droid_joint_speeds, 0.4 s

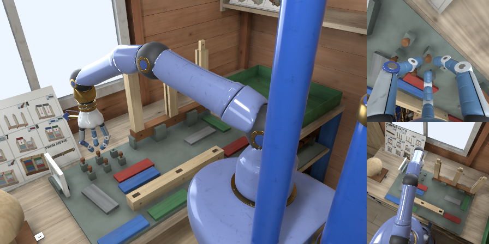R joints -15 67 6 51 -3 66 99, 642 196 871, -6 2 -100, 18 -98 -3, 25, tips 0 -21 147, 18 10 146, -18 11 146. Torso joints 580. Base. Camera -272 500 1519, 67 -52 -53, -63 -78 -3

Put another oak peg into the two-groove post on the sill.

[0.00, 0.04, 0.00, -0.01, 0.00, -0.03, 0.00, 0.83, 0.000, 0.000, 0.000, 0.000, 0.000, 0.000, 0.000, 0.000, 0.000, 0.000, 0.000, 0.000, 0.000]
